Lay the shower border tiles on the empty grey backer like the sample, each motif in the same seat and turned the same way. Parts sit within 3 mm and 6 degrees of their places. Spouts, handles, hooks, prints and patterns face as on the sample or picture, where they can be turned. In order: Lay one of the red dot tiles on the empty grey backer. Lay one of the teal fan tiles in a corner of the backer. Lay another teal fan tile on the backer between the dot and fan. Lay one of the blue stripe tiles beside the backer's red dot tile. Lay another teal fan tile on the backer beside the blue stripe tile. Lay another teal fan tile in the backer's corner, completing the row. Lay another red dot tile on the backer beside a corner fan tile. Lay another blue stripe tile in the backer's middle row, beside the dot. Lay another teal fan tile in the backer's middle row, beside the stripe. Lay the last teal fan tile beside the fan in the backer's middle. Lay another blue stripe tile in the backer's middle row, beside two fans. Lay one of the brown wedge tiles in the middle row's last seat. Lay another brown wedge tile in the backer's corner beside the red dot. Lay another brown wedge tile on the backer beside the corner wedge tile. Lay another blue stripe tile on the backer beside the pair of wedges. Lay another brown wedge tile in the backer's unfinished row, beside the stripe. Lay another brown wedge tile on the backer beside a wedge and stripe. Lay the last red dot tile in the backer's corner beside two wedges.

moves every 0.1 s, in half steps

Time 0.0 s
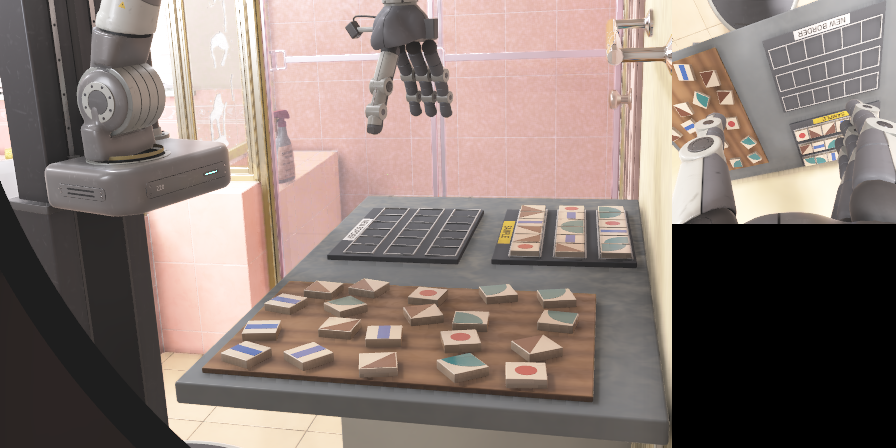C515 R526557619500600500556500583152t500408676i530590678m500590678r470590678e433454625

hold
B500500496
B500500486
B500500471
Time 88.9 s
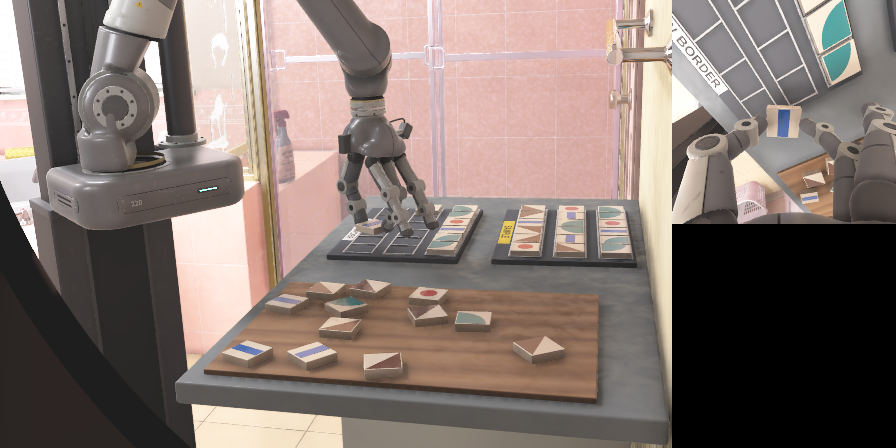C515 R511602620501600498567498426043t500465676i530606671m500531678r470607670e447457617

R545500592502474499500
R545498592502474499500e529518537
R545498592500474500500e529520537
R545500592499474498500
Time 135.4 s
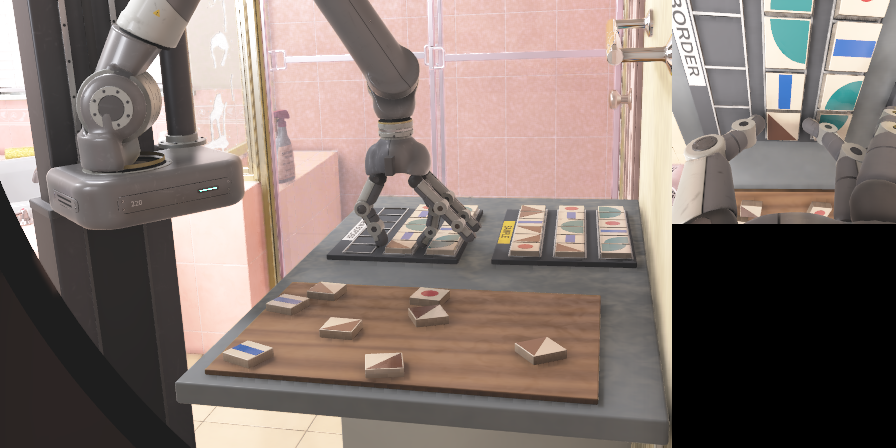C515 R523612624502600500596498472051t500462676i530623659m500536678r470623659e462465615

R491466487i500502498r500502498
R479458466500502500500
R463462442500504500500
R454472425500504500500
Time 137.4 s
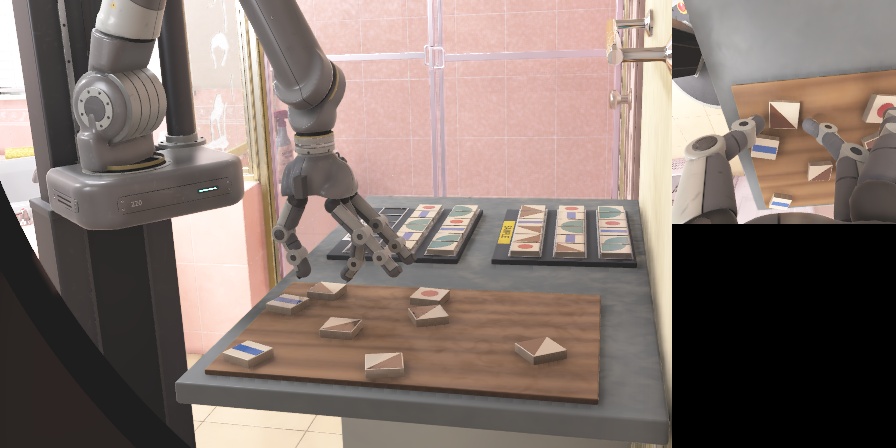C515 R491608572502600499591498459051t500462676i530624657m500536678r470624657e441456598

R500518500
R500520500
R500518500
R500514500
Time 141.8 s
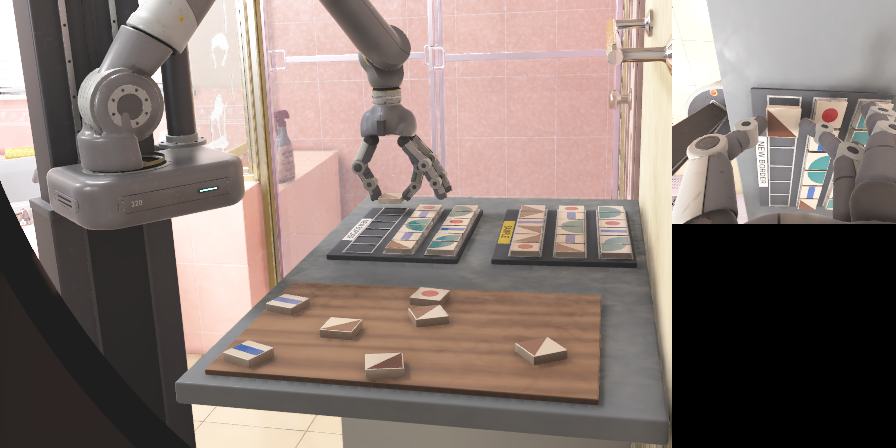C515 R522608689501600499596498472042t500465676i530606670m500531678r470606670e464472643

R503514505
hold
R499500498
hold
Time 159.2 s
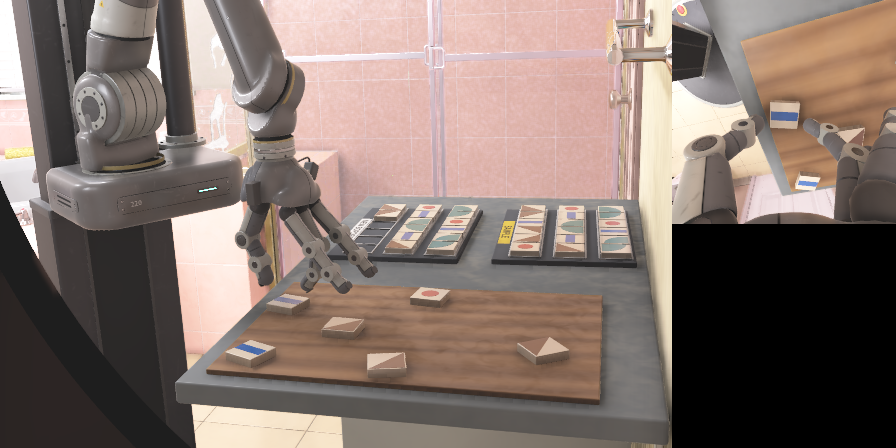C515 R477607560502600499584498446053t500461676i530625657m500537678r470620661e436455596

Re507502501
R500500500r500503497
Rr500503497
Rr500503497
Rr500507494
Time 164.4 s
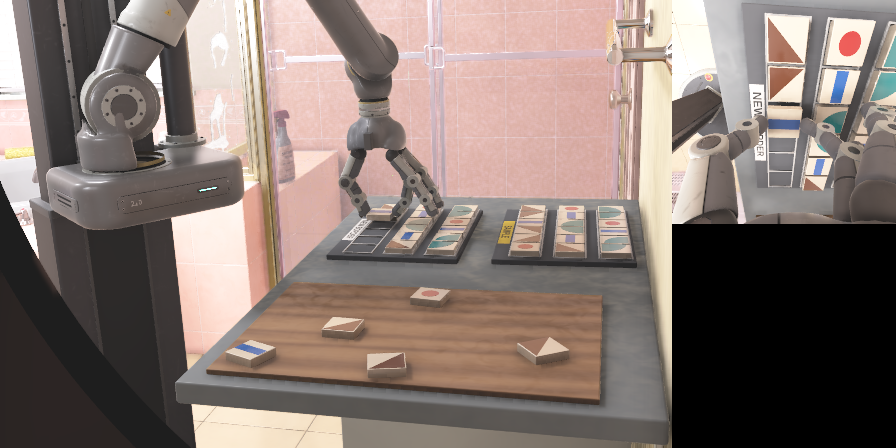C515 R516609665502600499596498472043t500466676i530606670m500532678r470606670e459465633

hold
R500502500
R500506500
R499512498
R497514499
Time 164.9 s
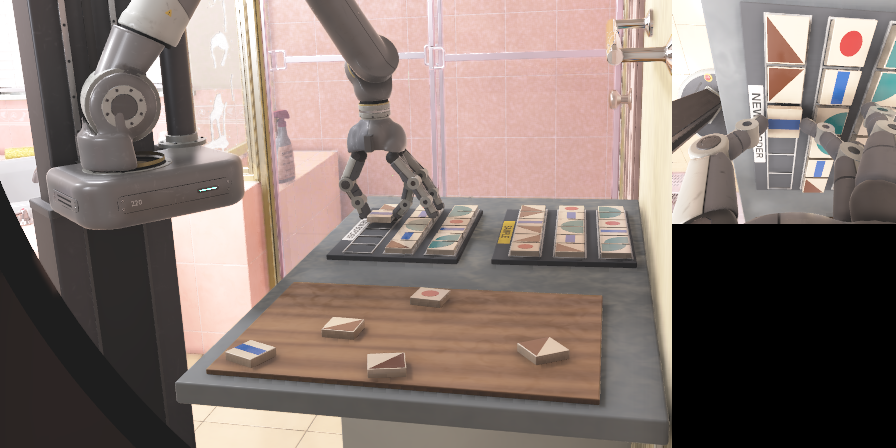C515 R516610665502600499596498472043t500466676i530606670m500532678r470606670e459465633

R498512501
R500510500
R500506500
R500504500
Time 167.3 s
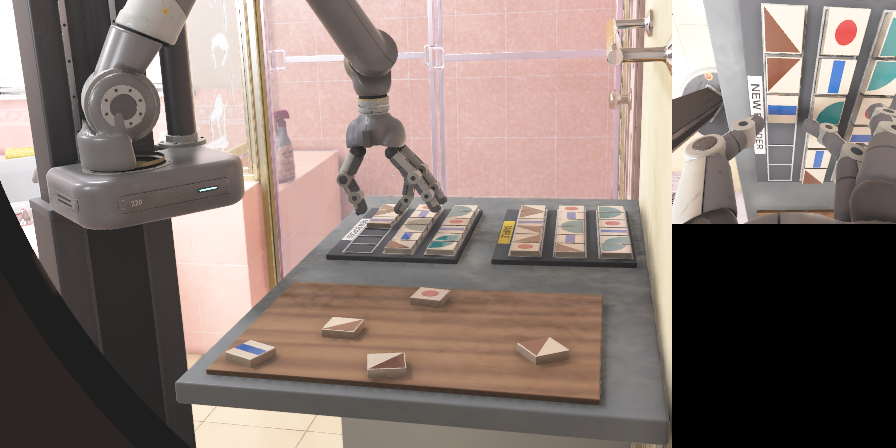C515 R515605660502600499595498470053t500461676i530614665m500537678r470614665e457463631

R496468411500518500500t500501500i500511492r500511491
R496482397500522500500i500508494r500507494
R496492393500524500500i500505496
R495498391499526503500r500503498
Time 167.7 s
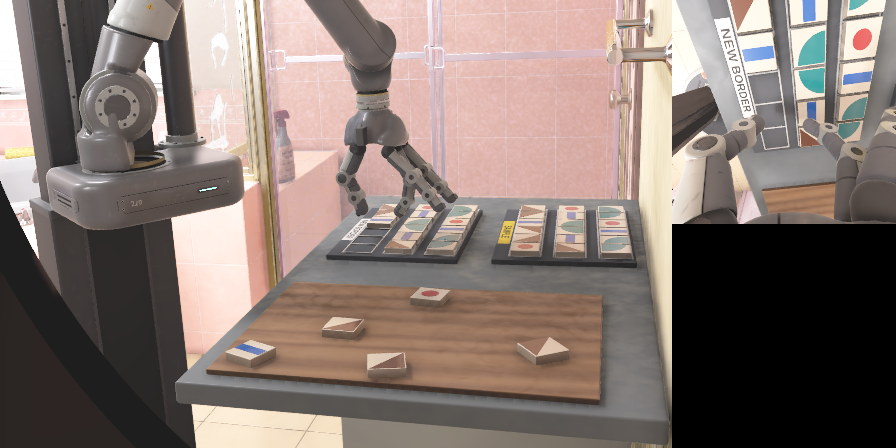C515 R515602638502600499589498454052t500462676i530624658m500537678r470623658e451459622

R494500392499524503500
R495500391500524500500t500499500i500502498
R495500391499524498500
R495500391498526501500
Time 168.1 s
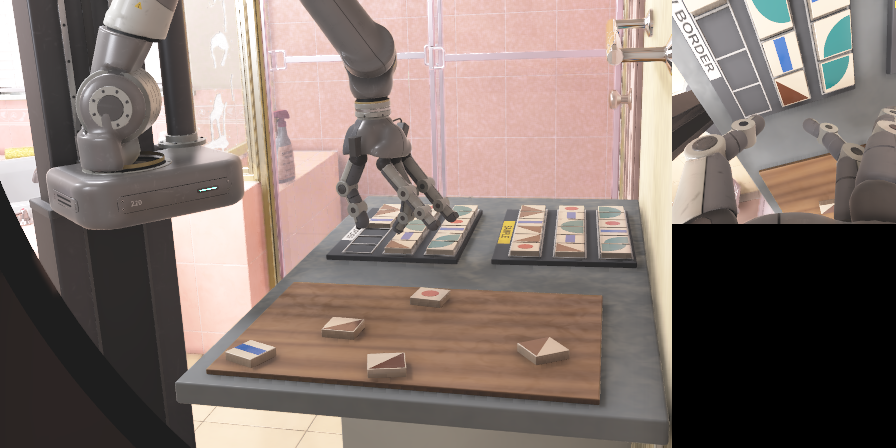C515 R514602614502600499579498438052t500461676i530623659m500537678r470625657e449457614

R496500393498524501500
R496500393498524501500
R495498391498524501500
R495498391500524500500
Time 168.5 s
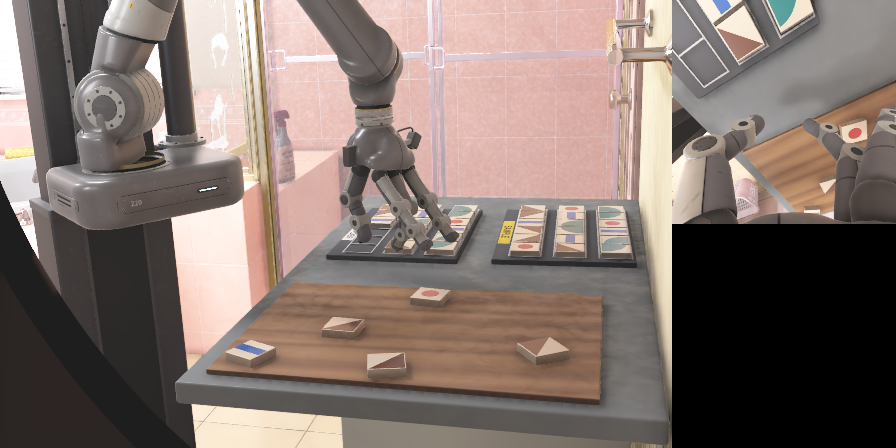C515 R513602590501600499566498425052t500461676i530623659m500537678r470625657e449458607

R494500392499526498500
R496500393497526499500
R496500393498524501500
R496500393498524501500
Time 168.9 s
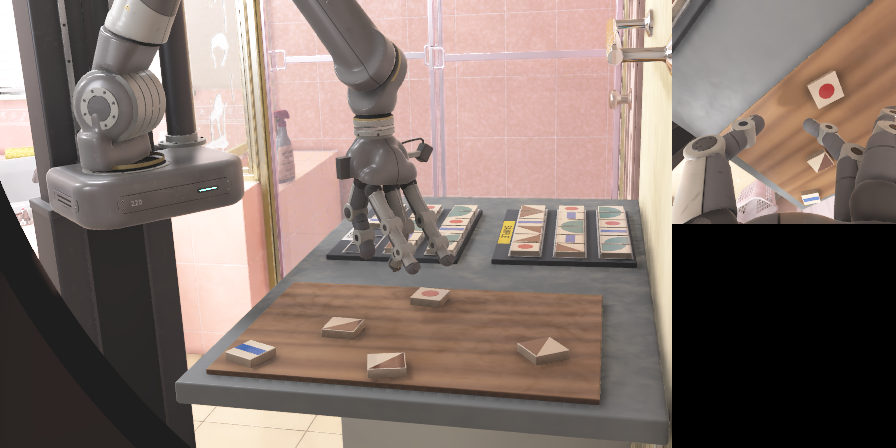C515 R512602569501600499552498415052t500461676i530623659m500537678r470625657e452460599

R495500391500524500500
R494500392500524500500
R495500391497524499500
R496500393497524499500
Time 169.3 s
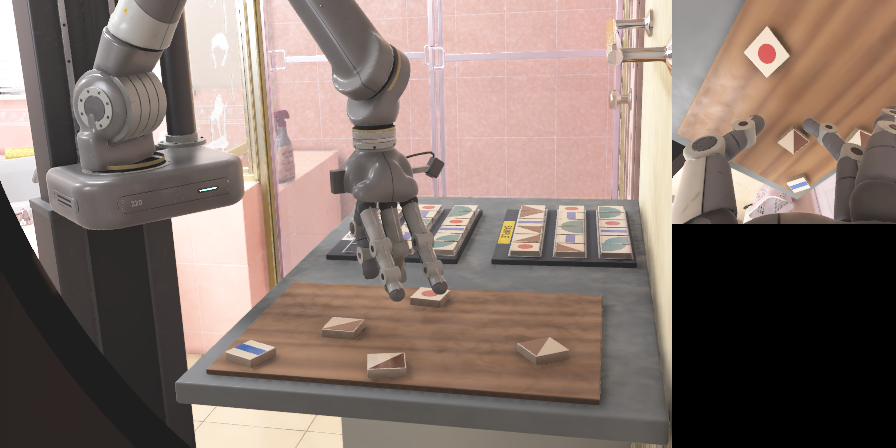C515 R511602542500600498533498406052t500461676i530623659m500537678r470625657e455464590

R495500391499524498500
R495500391500524500500
R494502392498524501500
R495504395497524499500
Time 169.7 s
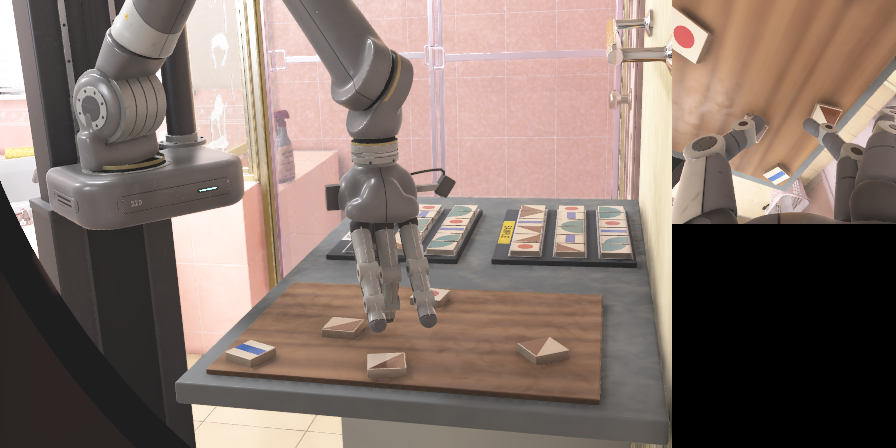C515 R511602521500600498518498402052t500461676i530623659m500537678r470625657e460471579

R496510402499524498500
R496516411499524498500
R498522441497518499500
R498524474498512501500
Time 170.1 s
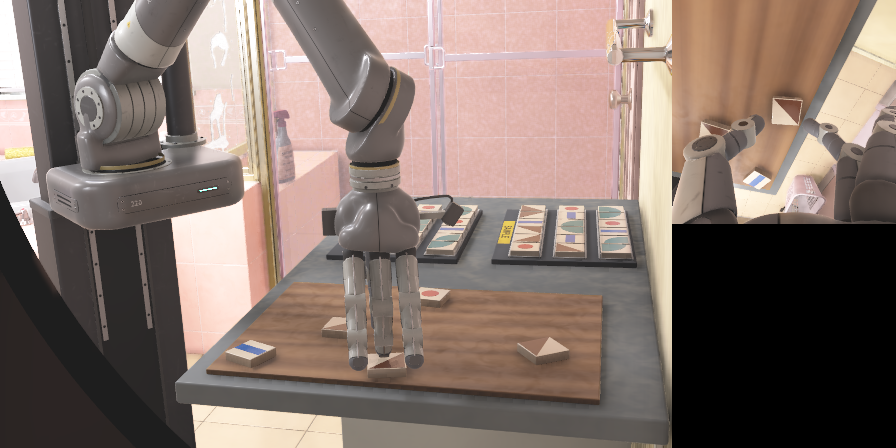C515 R510606502500600498500498400052t500461676i530623659m500537678r470625657e464479569

R501514493
hold
R500500500
hold
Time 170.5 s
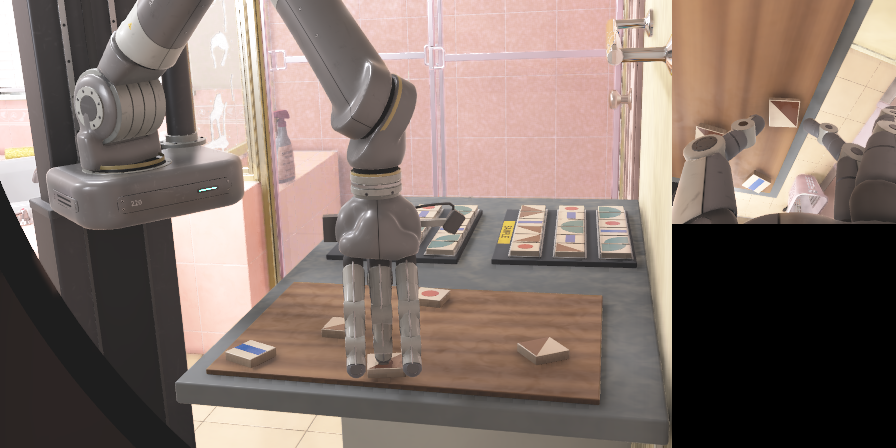C515 R510607501499600498498498400052t500461676i530623659m500537678r470625657e465480568

hold
R503508501
R504516500
R504520500
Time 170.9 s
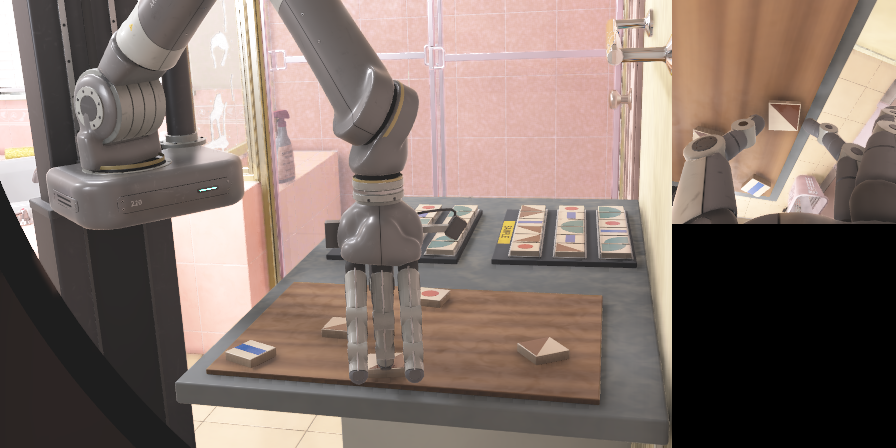C515 R511610501499600498498498400052t500461676i530623659m500537678r470625657e466481568

R502518499
R500514500
R500510500
R500508500
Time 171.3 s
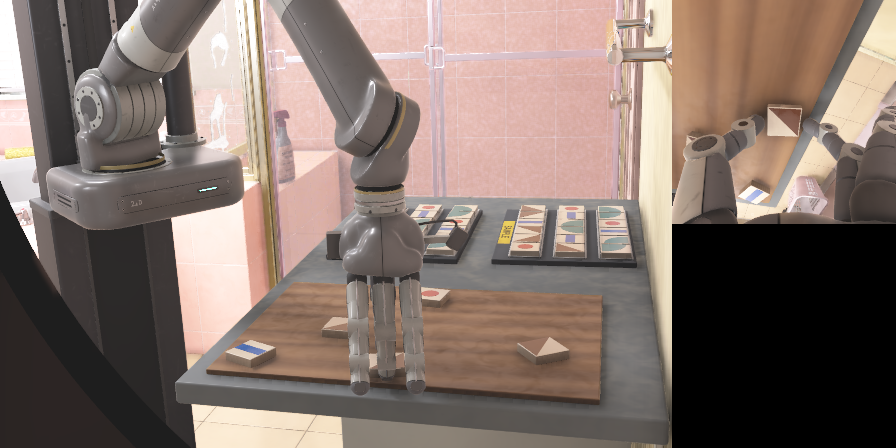C515 R511613501499600498498498400052t500461676i530623659m500537678r470625657e467483567

hold
R500502500
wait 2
Rt500505500i500502498m500494500
hold
R500500500t500505500
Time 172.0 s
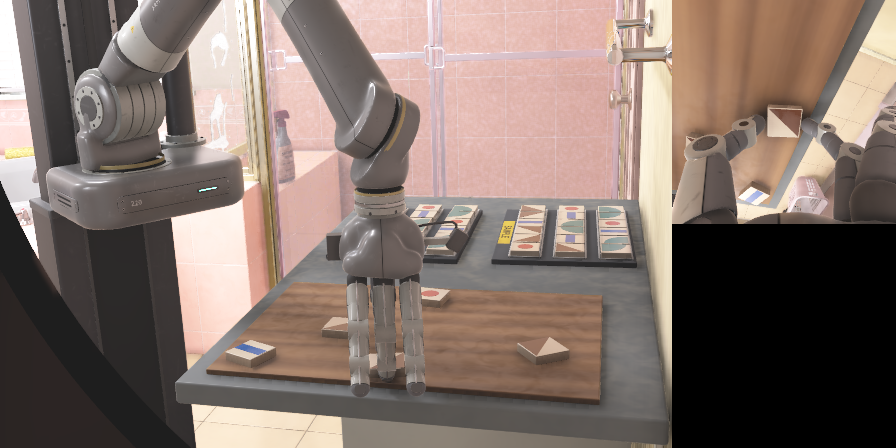C515 R511613501500600498498498400047t500463676i530622659m500533678r470625657e467483567

Rt500505500m500499500
Rt500501500m500498500
Rt500504499i500501499m500493498r500498501
R500492500i500498502m500492498r500495505
R500478500t500505499i500496504m500492498r500493506
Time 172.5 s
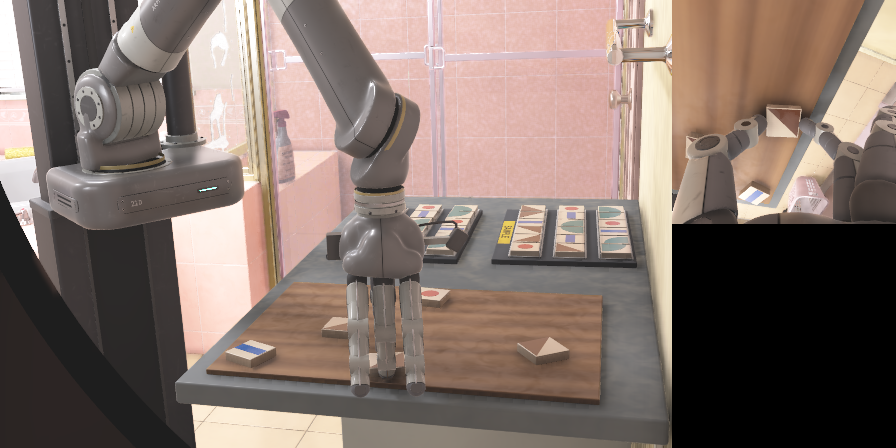C515 R511613501499600498498498400043t500465676i530621660m500531678r470623658e467483567

R501462515499498498500i500495504r500492506
R501452544499494498500i500496503r500492506
R500456573500486500500i500496503r500494505
R499472594501478502500i500496503r500493505
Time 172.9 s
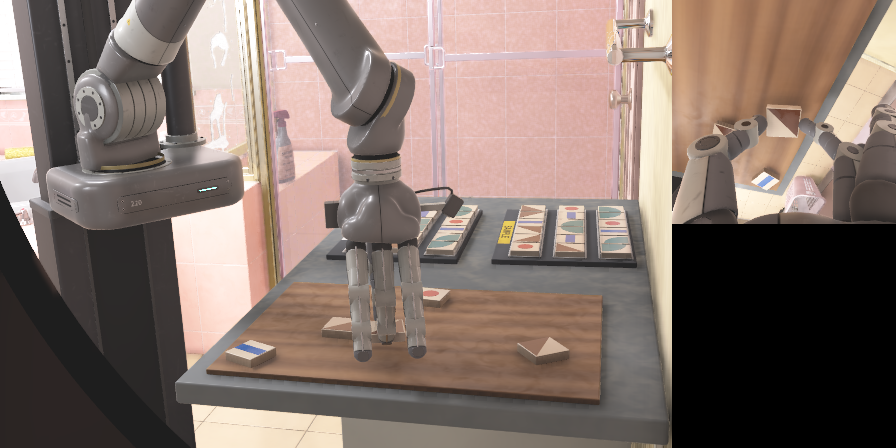C515 R511605508501600497502497400043t500465676i530616664m500531678r470614665e462475574

R501486606501474502500i500496503r500495503
R503494610501474502500i500497502r500499500
R502498608501474502500r500499500
R501500606500474500500i500498501r500497502
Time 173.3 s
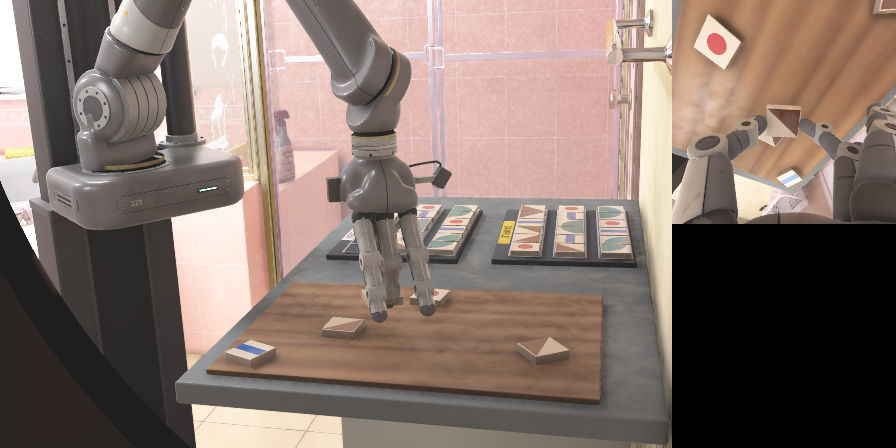C515 R511602531500600497521497402043t500465676i530612668m500531678r470609669e457466586

R502500608502474499500i500498501
R501498611503474501500i500497502r500497502
R502500608501472502500
R502500608501472502500i500497502
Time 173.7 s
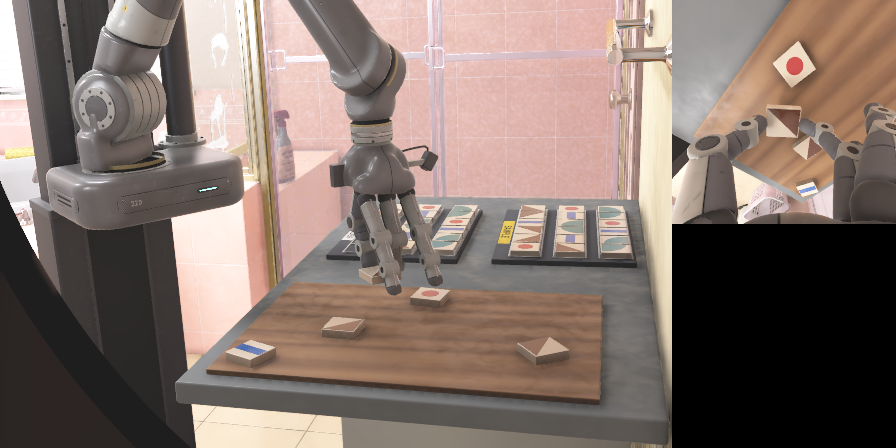C515 R511602558501600497543497410043t500465676i530609669m500531678r470606671e453461596

R502500608503474501500
R502500608502474499500
R500498609500474500500
R500498609501474502500
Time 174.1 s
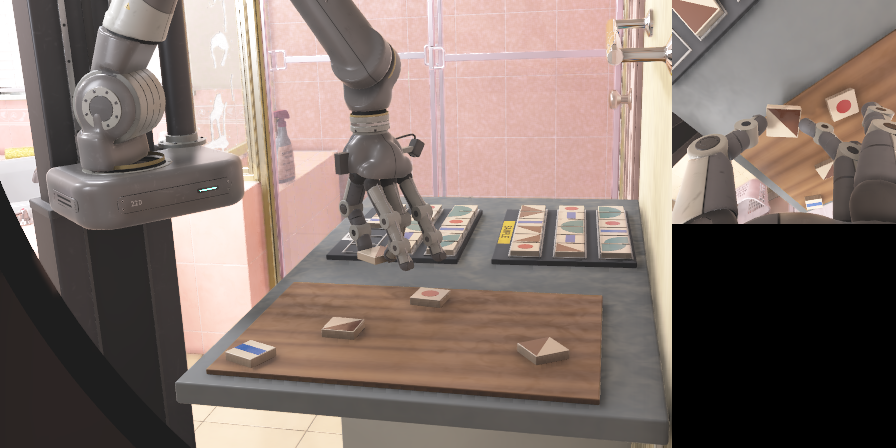C515 R511602582502600497560497420043t500465676i530607670m500531678r470606671e449458604

R502500608503474501500
R502502608502474499500
R502500608500472500500
R500498609500472500500
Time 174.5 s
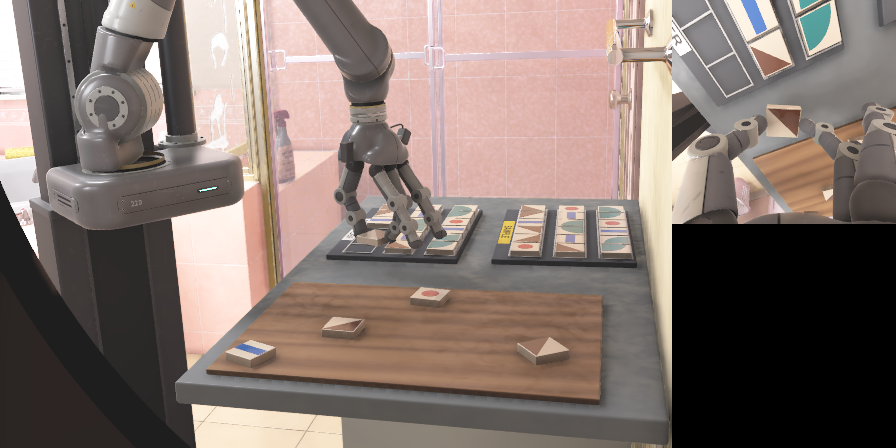C515 R511602606502600498576497435043t500465676i530607671m500531678r470606671e447457611

R502500608503474501500e500502536
R502500608503474501500e504504536
R503500610500474500500
R502504608500474500500
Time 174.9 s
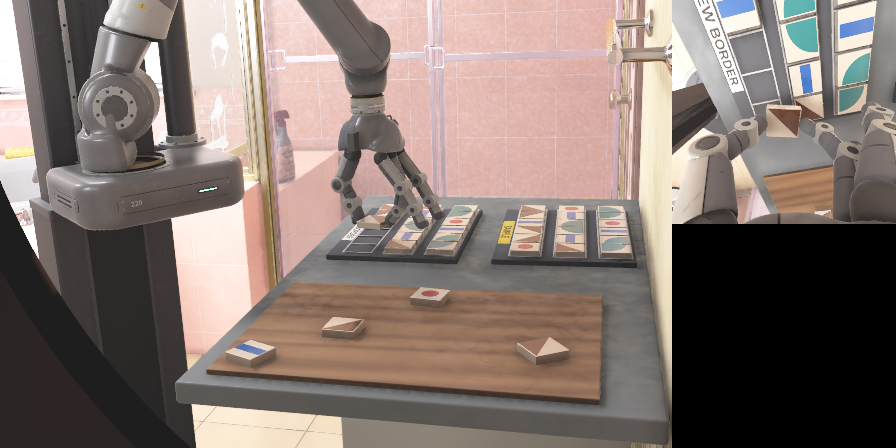C515 R512602627502600498586498449043t500465676i530607671m500531678r470606671e448457619

R501510602502474499500
R502516595502474499500
R499522572503476501500
R500526540503484501500
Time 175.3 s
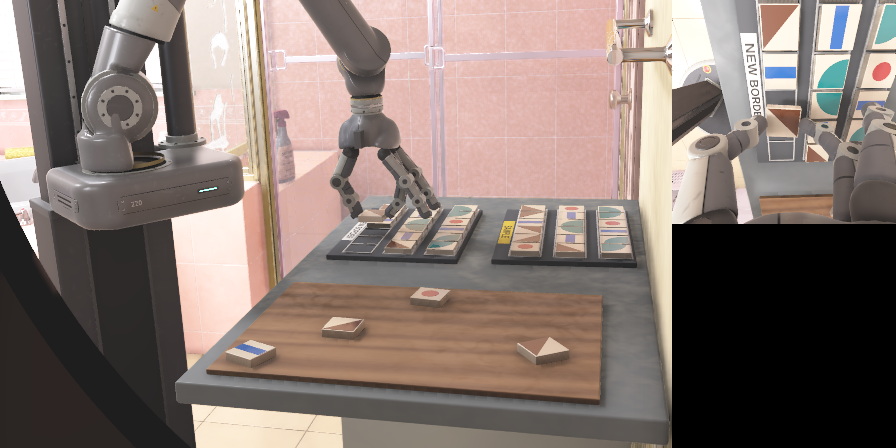C515 R512605649502600499594497467043t500465676i530607671m500531678r470606671e453460626

R500522513502492499500
hold
R500502500
R500500500500500500500
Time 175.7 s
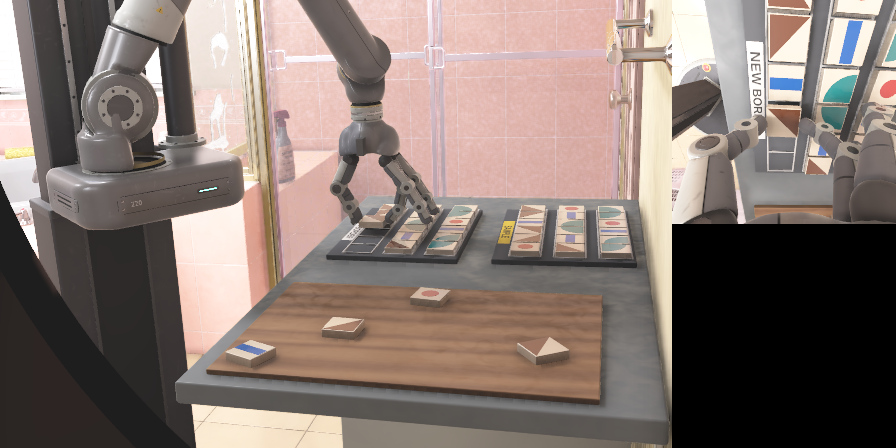C515 R512609652502600499596498473043t500465676i530607671m500531678r470606671e455462627

hold
hold
R501502497500498500500
R501506497
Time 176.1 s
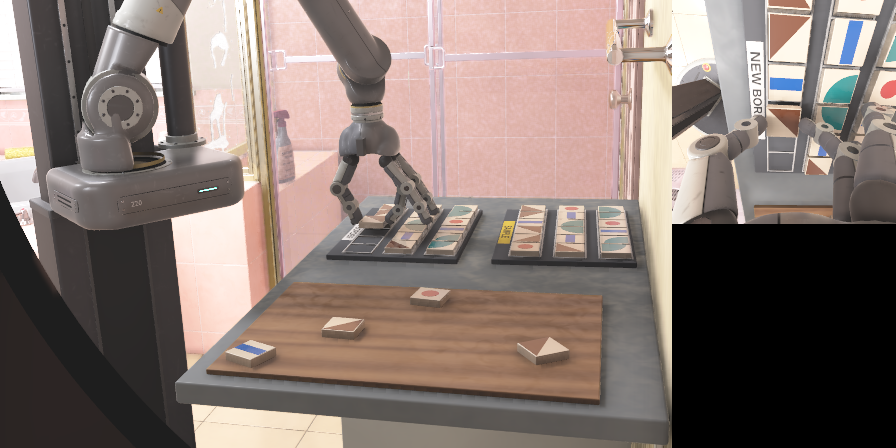C515 R512609652502600499596498473043t500465676i530607671m500531678r470606671e455462627

R500510500
R500514500
R499514498
R500510500
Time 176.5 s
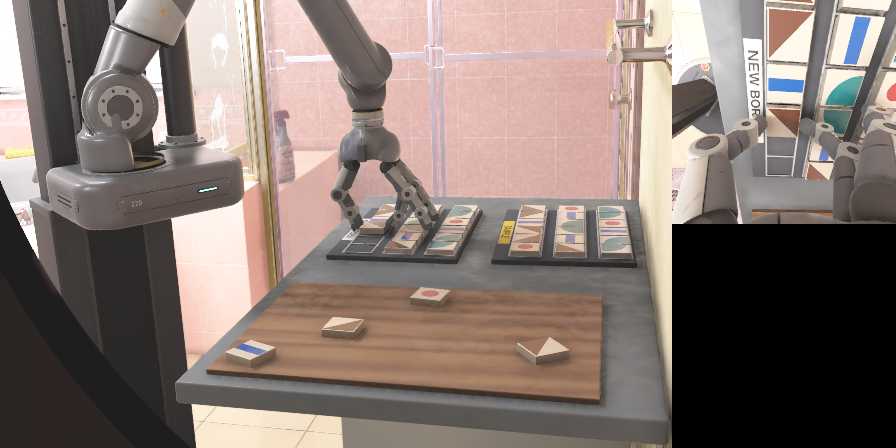C515 R512612652502600499596498474043t500465676i530607671m500531678r470606671e457463627

R500506500
R500504500
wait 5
R499500498
hold
